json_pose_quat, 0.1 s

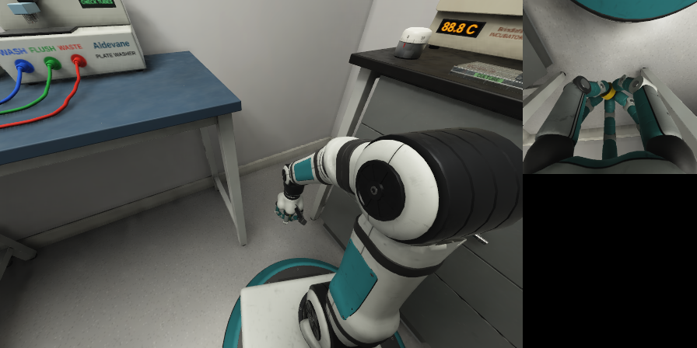R 413 8 362, 0 0 -100, 70 71 0, 14, tips 0 -16 146, 18 -5 147, 8 12 146, -9 12 145, -19 -6 146. Base. Head -8 45. Camera 21 175 1024, 70 -10 -71, -14 -99 0
{"arm": {"position": [0.413, 0.008, 0.362], "rotation": [0.002, 0.379, 0.925, -0.001], "gripper": 0.014, "thumb": [0.000, -0.016, 0.146], "index": [0.018, -0.005, 0.147], "middle": [0.008, 0.012, 0.146], "ring": [-0.009, 0.012, 0.145], "little": [-0.019, -0.006, 0.146]}, "base": [0.000, 0.000, 0.000], "head": [-0.141, 0.785]}

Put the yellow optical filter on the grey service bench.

{"arm": {"position": [0.413, 0.008, 0.384], "gripper": 0.000, "thumb": [0.000, -0.004, 0.140], "index": [-0.002, -0.005, 0.136], "middle": [0.007, 0.006, 0.143], "ring": [-0.007, 0.005, 0.142], "little": [0.000, -0.004, 0.136]}}
